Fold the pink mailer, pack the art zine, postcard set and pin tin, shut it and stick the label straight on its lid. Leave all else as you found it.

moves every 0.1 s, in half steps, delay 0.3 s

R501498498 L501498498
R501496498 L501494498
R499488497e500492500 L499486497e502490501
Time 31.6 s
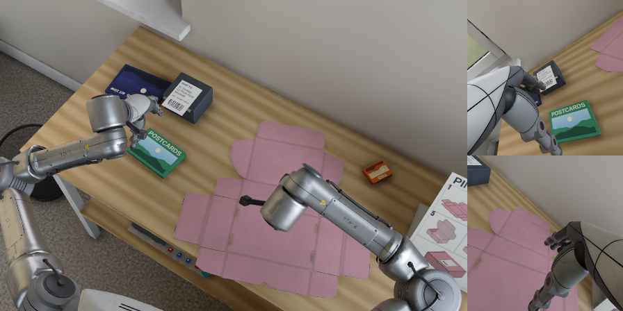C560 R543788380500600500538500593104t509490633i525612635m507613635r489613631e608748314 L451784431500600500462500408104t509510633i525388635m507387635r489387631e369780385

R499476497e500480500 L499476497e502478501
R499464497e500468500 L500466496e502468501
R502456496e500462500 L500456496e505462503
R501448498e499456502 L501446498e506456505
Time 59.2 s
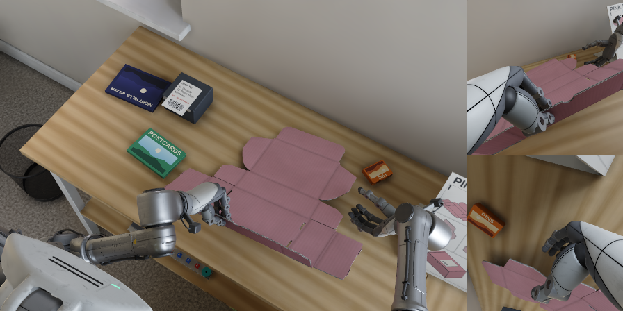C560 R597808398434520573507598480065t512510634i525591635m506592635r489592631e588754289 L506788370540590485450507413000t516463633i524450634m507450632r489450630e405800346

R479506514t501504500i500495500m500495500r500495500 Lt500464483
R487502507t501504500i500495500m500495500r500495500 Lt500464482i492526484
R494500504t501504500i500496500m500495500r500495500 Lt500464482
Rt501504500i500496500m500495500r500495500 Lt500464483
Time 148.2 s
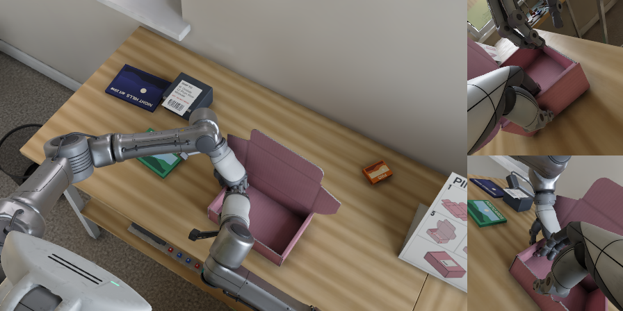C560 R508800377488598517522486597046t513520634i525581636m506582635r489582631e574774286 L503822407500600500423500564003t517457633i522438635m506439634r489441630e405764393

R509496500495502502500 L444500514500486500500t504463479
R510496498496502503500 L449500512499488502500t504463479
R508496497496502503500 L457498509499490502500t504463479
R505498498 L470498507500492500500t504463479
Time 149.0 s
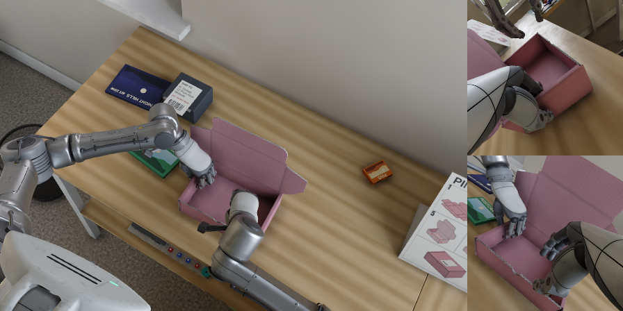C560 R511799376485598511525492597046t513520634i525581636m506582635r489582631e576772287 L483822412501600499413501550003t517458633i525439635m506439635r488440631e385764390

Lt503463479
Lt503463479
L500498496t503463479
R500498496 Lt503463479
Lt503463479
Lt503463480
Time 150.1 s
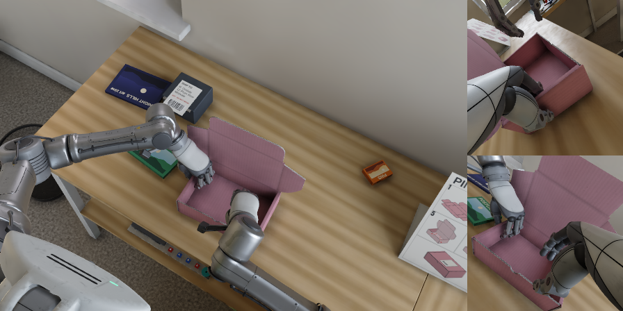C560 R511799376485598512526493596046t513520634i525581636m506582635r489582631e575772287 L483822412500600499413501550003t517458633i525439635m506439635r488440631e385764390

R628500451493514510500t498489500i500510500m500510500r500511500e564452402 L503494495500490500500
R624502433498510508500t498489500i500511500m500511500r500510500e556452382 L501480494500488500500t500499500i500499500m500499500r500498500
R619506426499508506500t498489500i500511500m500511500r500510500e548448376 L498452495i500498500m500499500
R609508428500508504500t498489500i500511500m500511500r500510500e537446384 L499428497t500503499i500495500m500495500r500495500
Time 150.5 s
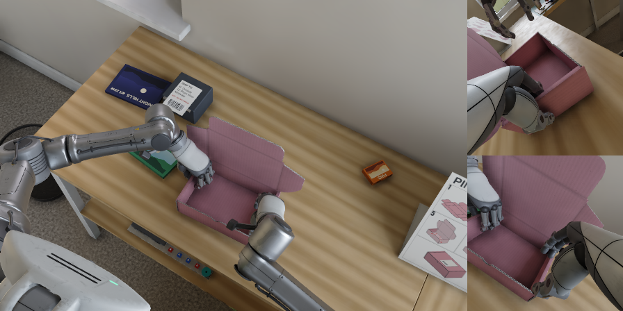C560 R533799371478597506534501594065t512511634i525592636m506591635r488593632e587764272 L484822412500600500411500546008t517462634i525437635m506438635r488439631e384764390

R594506436500508504500t498489500i500510500m500511500r500511500e525446403 L500414500t499509500i500491500m500491500r500493499
R567506453501506503500e515460431 L484426505497490501500t498513500i500489500m500489500r500487499
R533502474 L454454515493474501500t498513500i500488500m500489500r500487500
R509500491 L416480529487454498500t498511500i500489500m500489500r500488501
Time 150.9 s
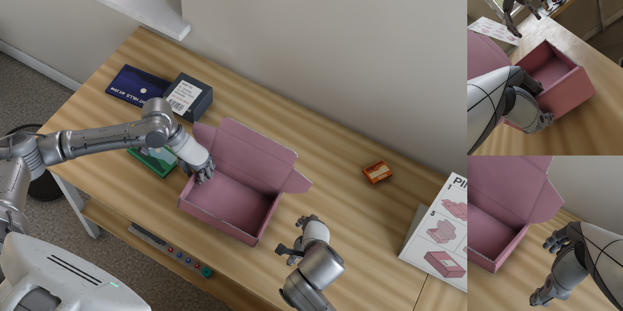C560 R556801356474596507539503592094t510496634i525607636m506606636r488606632e595752247 L483808411500600500410500544016t516465633i525432635m507433635r488434631e381759392

L381490544481432497500t498510500i500489500m500489500r500490501
L369494545479424498500t498510500i500489500m500489500r500490500
R498498499 L381496540483430498500t498511500i500489500m500489500r500489500
L414498528489450499500t498511500i500489500m500489500r500489500
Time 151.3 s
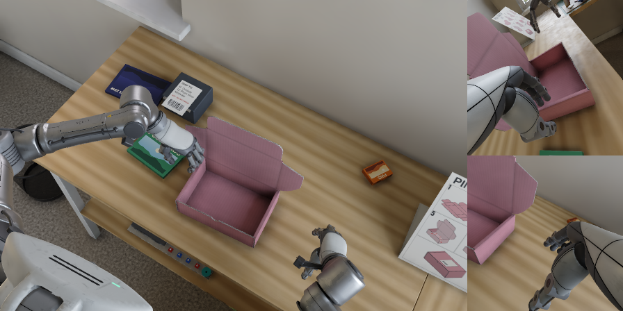C560 R561801353474596508540503592100t509493634i525609636m506610636r488610632e596749242 L467801417502600492401503512046t514480633i525417635m507418635r488418631e363754387

L461498511494476499500t498511500i500489500m500489500r500489500
L492500503t498511500i500489500m500490500r501489500
R501500498499500502500 Lt498511500i500490500m500490500r501489500
Lt498511500i499493501m500489500r500490500
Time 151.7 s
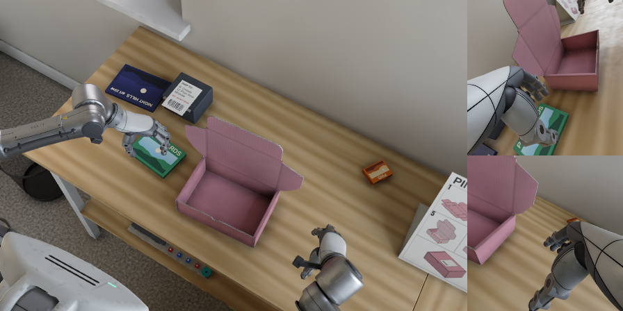C560 R561801353474596508540503592100t509493634i525609636m506610636r488610632e596749242 L450801423508598484403504475075t511493634i525402635m507404635r488404632e348751378

Lt499509499i500493500m500490500r500491500
Li500496499
hold
L498498499t500501500
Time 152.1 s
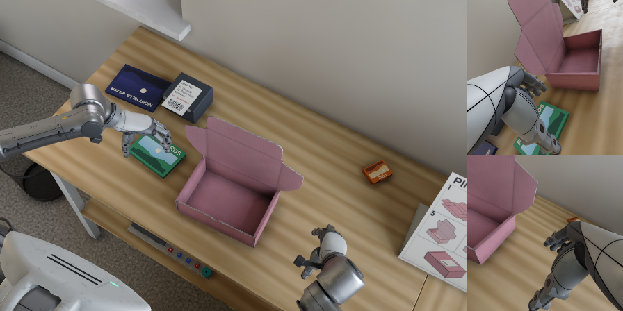C560 R561801353474596508540504592100t509493634i525609636m506610636r488610632e597749242 L450801423508598484403504474104t509509633i525389635m507389635r489389632e348751378

hold
hold
hold
hold
Lt500504499i500490496m500498499r500499499
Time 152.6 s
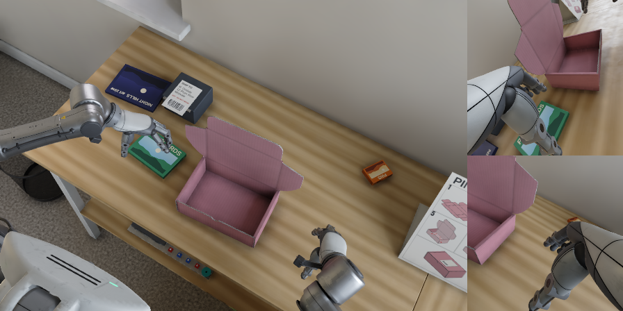C560 R561801353474596508540504592100t509493634i525609636m506610636r488610632e596749242 L449801423508598484403504474104t509510633i525392636m507387635r489387632e348751378

Lt498513494i500479490m500489494r500493497
Lt498521489i500473484m500482488r500488493
Lt498523484i500474481m500476482r500480486
Lt499516487i500483483m500484486r500480484
Lm500489489r500482484
hold
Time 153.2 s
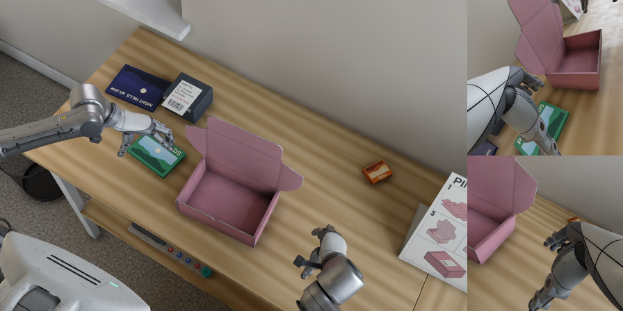C560 R561801353474596508540504592100t509493634i525609636m506610636r488610632e596749242 L449801423508598484403504474104t507527625i525370626m507373626r489378626e348751378

Lm500497497
Lr500499499 B501499501
B507494508
B517485519
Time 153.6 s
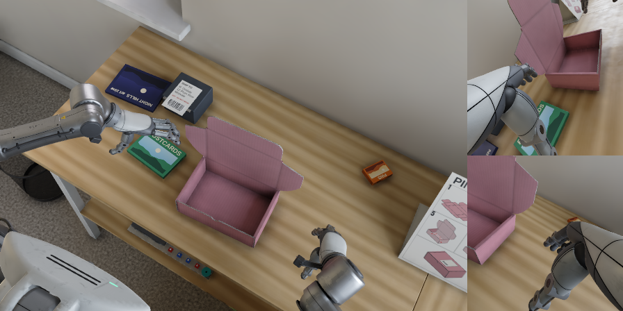C560 R561801353474596508540504592100t509493634i525609636m506610636r488610632e596749242 L449801423508598484403504474104t506538616i525357612m507358612r489357608e348751378

B524479527
B523480525
B515487516
hold
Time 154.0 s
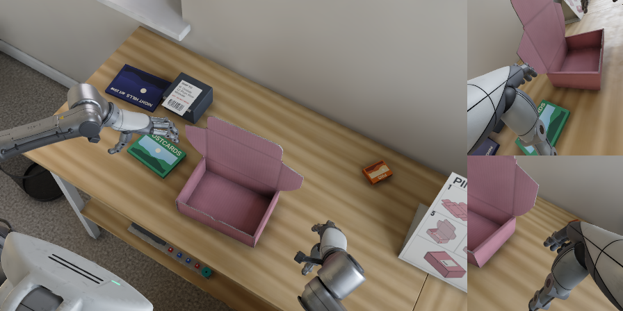C560 R563800359474596507536503593100t509493634i525609636m506610636r488610632e605749252 L448801425509598485405504471104t506538616i525357612m507358612r489357608e350751376

hold
hold
hold
hold
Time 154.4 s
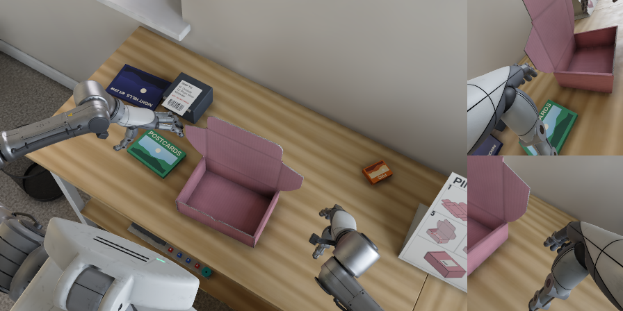C560 R567801366473596506533504594100t509493634i525609636m506610636r488610632e610749258 L451801427509598485406503467104t506538616i525357612m507358612r489357608e351750374

hold
hold
L496498495
hold
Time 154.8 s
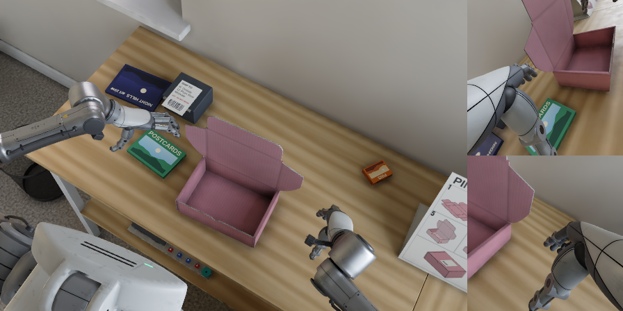C560 R566801366473596505533504594100t509493634i525609636m506610636r488610632e610749258 L450801428509598485406504467104t506538616i525357612m507358612r489357608e352751374

Lt500499500i500502501
L494498529500492500500t500497502i500506505m500503504r500504504
L481500571501478503500t500497502i500506505m500505505r500505505
L469502612502466505500i500504504m500505505r500505505
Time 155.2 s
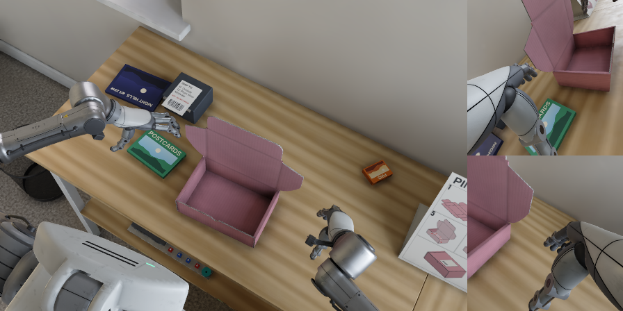C560 R566801366473596506533504594100t509493634i525609636m506610636r488610632e610749258 L449801427509598485406504467104t506538616i525357612m507358612r489357608e352751374

L462500640504458506500t500497502i500501500m499500500r500503503
L458500656504454505500t499493505i500503502m500501500
L458502661506450505500t500501500i500500501m500501502
L460502653505452507500t500502498i500500501m500502502
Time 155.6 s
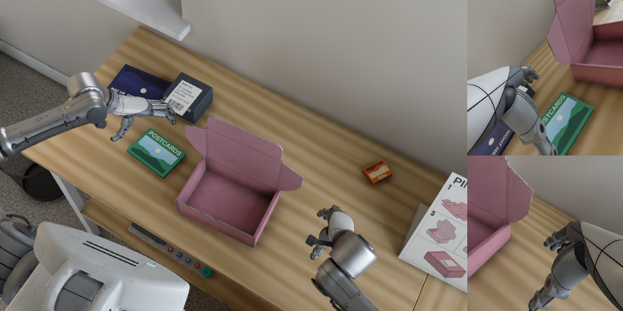C560 R566801366473596506533504594100t509493634i525609636m506610636r488610632e610749258 L445802446510599486413502450104t506535618i525363617m507362617r489362613e357751380

L464502641505456507500
L472502616506462505500t500501499
L482504583506468505500
L490516551506476505500
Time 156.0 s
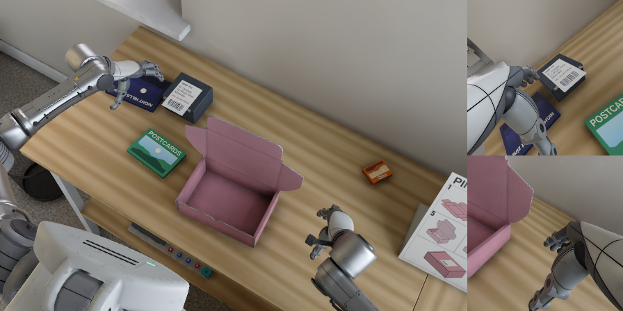C560 R566801366473596506533504594100t509493634i525609636m506610636r488610632e610749258 L436802480510599490435499424104t506534618i525364618m506363618r489363614e373750391

L496536525507484504500
L499560511505490503500
L500582504504492502500
L501586503504492502500
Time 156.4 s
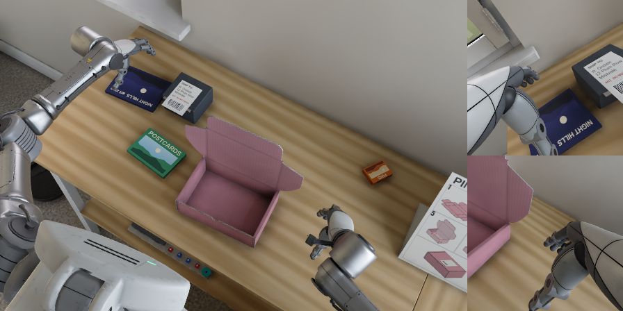C560 R566801366473596506533504594100t509493634i525609636m506610636r488610632e610749258 L433806496509599494453499412104t506534618i525364618m506364618r489363614e383751395

L502578501504494502500
L501552498
L499520497
L499502497
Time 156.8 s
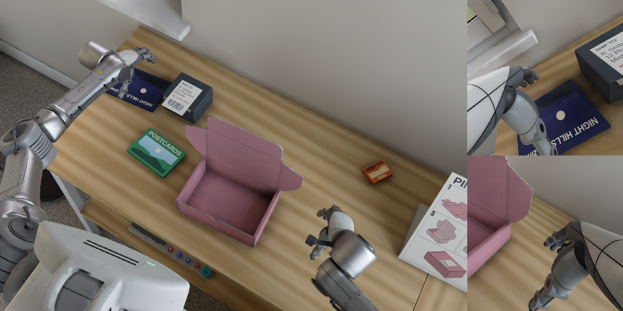C560 R566801366473596506533504594100t509493634i525609636m506610636r488610632e610749258 L433823498509600496458500409104t506534618i525364618m506364618r489363614e391758395

hold
hold
hold
hold
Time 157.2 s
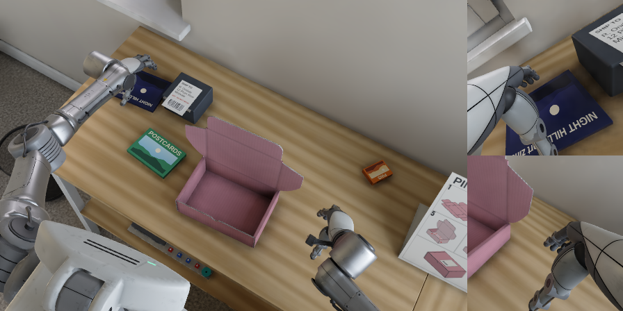C560 R566801366473596506533504594100t509493634i525609636m506610636r488610632e610749258 L433827498508600497459501409104t506534618i525364618m506364618r489363614e393759395

hold
L501496498
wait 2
L499498497i500501500r500501500
L497504501t500497504i500504504m500504504r500504504
L496510503t500493507i500507506m500507506r500507506
L499510502t501489507i500510508m500510508r500510508
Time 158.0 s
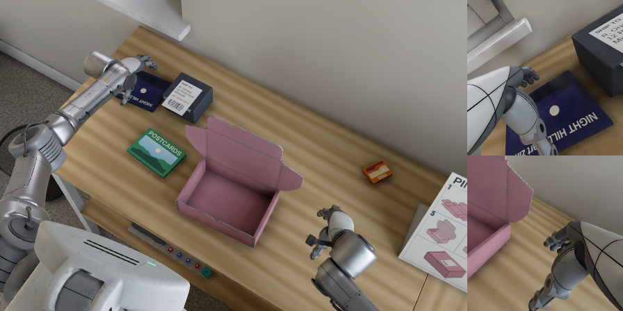C560 R566801366473596506533504594100t509493634i525609636m506610636r488610632e610749258 L433827498508600497459501409104t506534618i525364618m506364618r489363614e393759395

L500506500t501488506i500511508m500511508r500511508
Lt501491504i500511508m500511508r500511508
Lt500501501i500505504m500508505r500505503
L498506495t499509494i500500499r500501500
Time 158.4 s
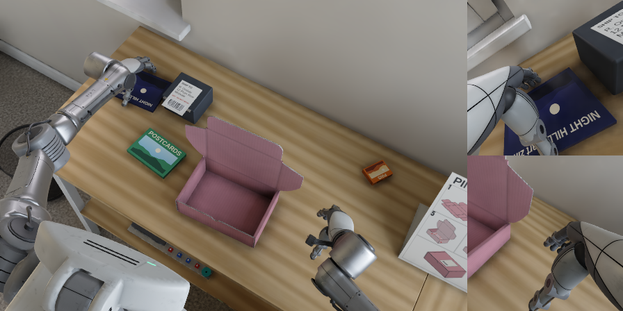C560 R566801366473596506533504594100t509493634i525609636m506610636r488610632e610749258 L433830499508600497459501409104t507526625i525373626m506372626r489372622e396758396

Lt499501500i500508503m500505501r500502500
Lt499480508i500518506m500510502r500503501
Lt499463510i499527507m500516503r500504501
Lt499458509i499528506m500517503r500504501
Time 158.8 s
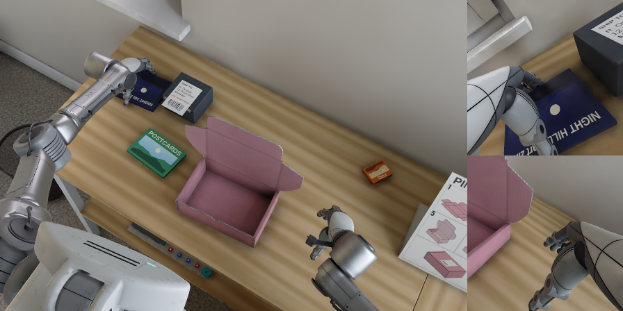C560 R566801366473596506533504594100t509493634i525609636m506610636r488610632e610749258 L433829500509600499459502409104t507526626i525378630m506376630r489379626e396758395

Lt499460507i499531506m500517504
Lt500457505i498534507m499519506
Lt500453504i498537506m499520505r500505502
L499508493t500452505i497538506
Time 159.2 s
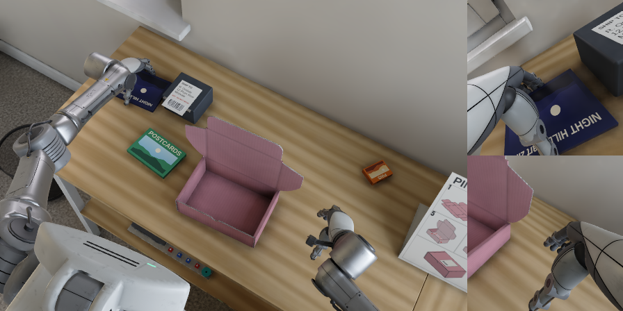C560 R566801366473596506533504594100t509493634i525609636m506610636r488610632e610749258 L433829500509600499459503409104t507521628i525382632m507381630r489381627e396758395

L499508493t500456505i498534506
L499498493t500462505i498531506m499517503
L499486493t499467505i498529506m500516503
L499466493t499471505i498527506m500515503
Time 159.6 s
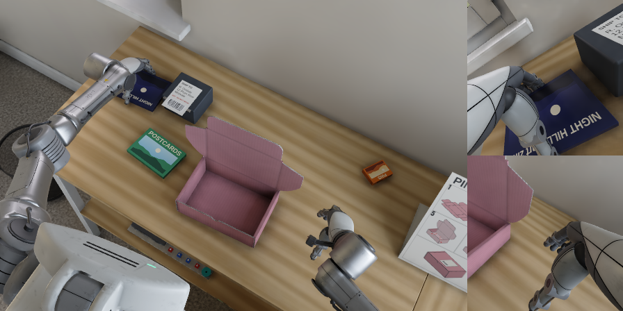C560 R566801366473596506533504594100t509493634i525609636m506610636r488610632e610749258 L433829500509600500459504409104t508520628i526382632m507382633r489381627e395759395

L498442495498500499500t499474505i498525506m499514503
L497412492504500497500t499478505i498523506m499513503
L501394489506500496500t499481504i498521506m499511502r500504501e446474495
L500400487509500496500t499484503i498520505m500510501e449476494
